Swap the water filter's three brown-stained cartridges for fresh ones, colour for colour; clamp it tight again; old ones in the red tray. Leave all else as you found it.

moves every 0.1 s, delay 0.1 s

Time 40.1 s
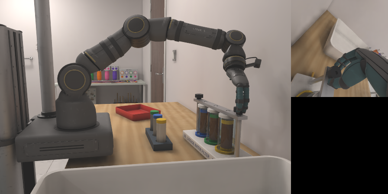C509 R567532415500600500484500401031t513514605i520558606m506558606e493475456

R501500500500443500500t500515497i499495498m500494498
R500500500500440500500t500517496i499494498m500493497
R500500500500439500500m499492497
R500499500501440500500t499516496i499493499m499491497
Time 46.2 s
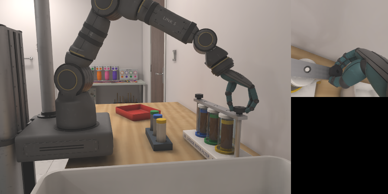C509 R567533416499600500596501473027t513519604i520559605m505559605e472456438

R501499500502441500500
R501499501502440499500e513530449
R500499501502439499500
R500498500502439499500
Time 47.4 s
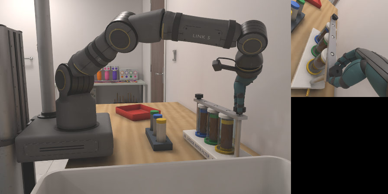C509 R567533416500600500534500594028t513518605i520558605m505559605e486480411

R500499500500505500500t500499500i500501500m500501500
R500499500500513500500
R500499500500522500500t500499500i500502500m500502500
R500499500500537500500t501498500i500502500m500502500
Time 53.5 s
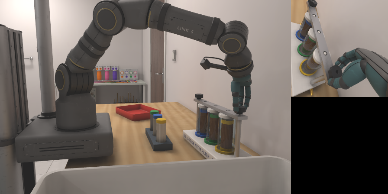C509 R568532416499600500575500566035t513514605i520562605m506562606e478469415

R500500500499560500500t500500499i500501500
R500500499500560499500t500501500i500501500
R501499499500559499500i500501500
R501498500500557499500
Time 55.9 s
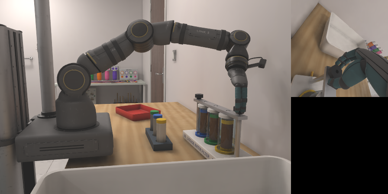C509 R567532416500600500466500406037t513515605i520563605m506564606e496479454

R500500500500496500500i500494500m500494500
R500500499500494500500t500501500i500499500m500498500
R500500499500488500500t500507498i499497499m499496498
R500499500500479500500t501513497i499494498m499494497
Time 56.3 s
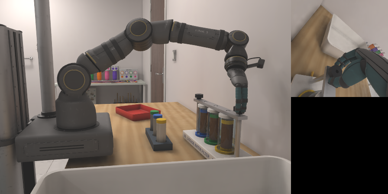C509 R567532416500600500471500404030t513517605i520560606m506559606e496478455

R500499500500465500500t501517496i499492498m500493497
R501499500500452500500t500516496
R500499500500443500500
R500499500500440500500
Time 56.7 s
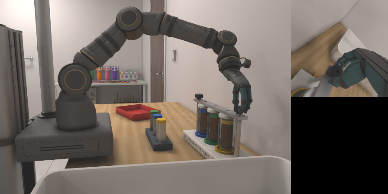C509 R567532416500600500515500401028t513518604i520559605m505558605e488468456

R501499500500439500500
R501499500501440500500
R500500501501441500500
R500500501500443499500
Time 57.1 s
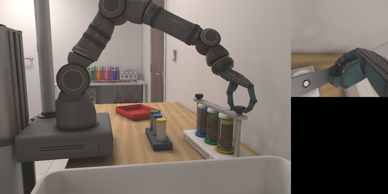C509 R567533416499600500577501436028t513519604i520559605m506559605e476458449

R500500501500445499500
R500499500500445500500
R501499501501444500500
R501499501502441500500
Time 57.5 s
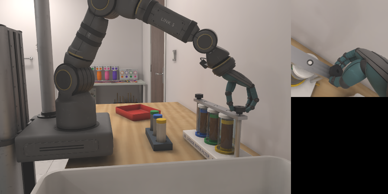C509 R567533416499600498600501498028t513519604i520560605m506559605e471456434

R500498501502440499500
R500498501502439499500
R500498501501439499500
R500499501501439500500
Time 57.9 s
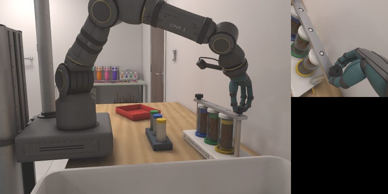C509 R568532416500600500576500564028t512519604i520559605m506559605e475464418

R499499501500452500500
R499499501500472500500
hold
hold
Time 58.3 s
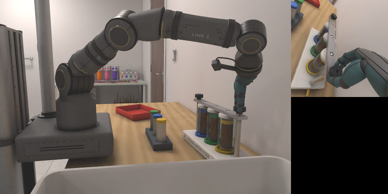C509 R568532416501600500535500594028t512519604i520559605m506559605e486479412

hold
R499499501500502501500t501511498i499495499m500495499
R500499501500505501500t500503500i500498500m500499500
R500499501500514501500t500499500i500501500m500501500
R500499501499523500500t500499500i500501500m500501500
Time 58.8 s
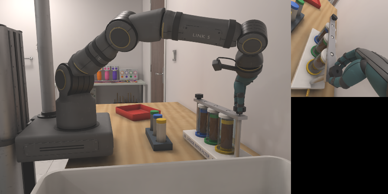C509 R568532416500600501535499594029t512518605i520559605m506559605e486479412

R500499500499537500500t501499500i500502500m500502500
R500499500499549500500t501499500i500503500m500503500
R499500500500557500500t501498500i500503500
R499500500500559500500
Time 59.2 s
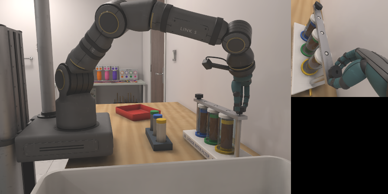C509 R568532416500600500568500573033t512515605i520561605m506561605e478469415

R500501499500559500500m500501500
R500500499499559500500i500501500m500501500
R501499499499558499500t500501500
R501498500499556499500
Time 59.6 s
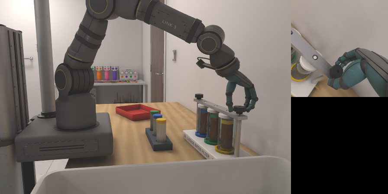C509 R567533416498600500599502510037t512514605i520563605m506563605e471458428

R501498500500556499500
R501498499499557500500
R502498499498559500500
R502498498497560500500
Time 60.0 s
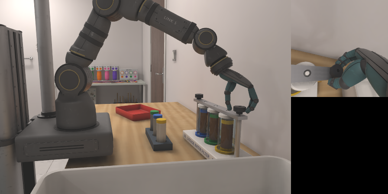C509 R567533416499600502584502445036t513515605i520564605m506564605e473456445

R501499499497560500500
R500499499498559500500
R500500501499544501500
R500500501499524501500
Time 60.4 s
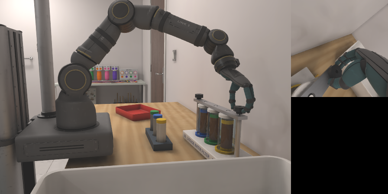C509 R567532416500600501527501404036t513515605i520564605m506564605e483464456

hold
hold
hold
R501500499500499500500t500502500i500498500m500498500
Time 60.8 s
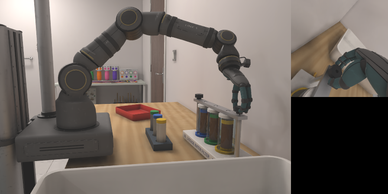C509 R567532416500600500506500400036t513515605i520564605m506564605e488468457

R501500499500498500500t500506500i500495500m500494500
R500500499500496500500i500495500
R500500500500494500500t500500499i500495500m500494500
R500499500500488500500t500503499i500499499m500498499
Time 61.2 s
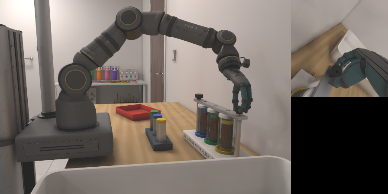C509 R567532416500600500509500400030t513517605i520560606m506559606e487468457

R500499500500479500500t500509498i499497499m500497498
R500499500500465500500t501515497i499494499m499495498
R500499500500454500500t501516497i499493499m499493498
R500500500500446500500t500515497m500493498
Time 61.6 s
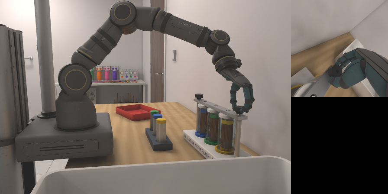C509 R567532416500600500537500407028t513519604i520559605m505559605e483464456

R500500500501443500500
R500500500501443500500i499492498
R501500500500445500500
R501500500500446500500
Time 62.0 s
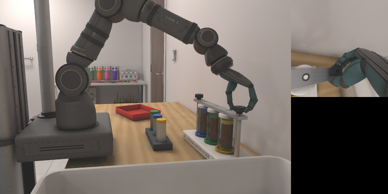C509 R567532416499600500587501451027t513520604i520560605m505559605e474456446

R501500500500446500500
R501500500501444500500
R501499501502444499500e505519449
R501499500502457499500
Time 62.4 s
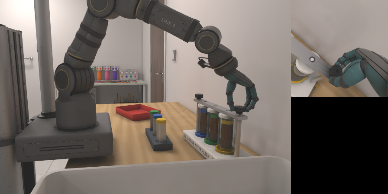C509 R567532416499600498599502514027t513519604i520559605m505559605e471457430

R500499500502476499500
R500499500
hold
hold
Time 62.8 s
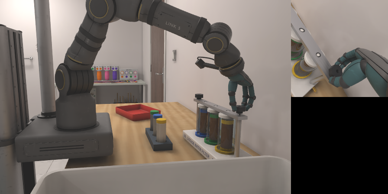C509 R568532416500600500591500542027t512519604i520559605m505559605e473462421

hold
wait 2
R500501501
hold
hold
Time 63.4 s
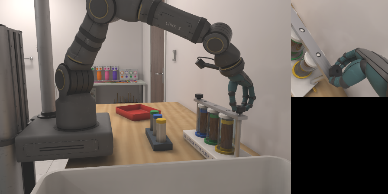C509 R568532416500600500591500542027t512519604i520559605m505559605e473462420

hold
R501499501
R501498501
R501496501
R500494501
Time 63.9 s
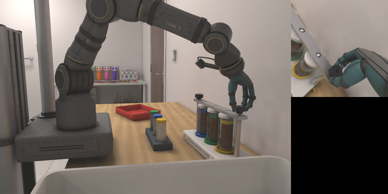C509 R568532416500600500591500542027t512519604i520559605m505559605e473462421

R500493501
R500493500
R501494500
hold
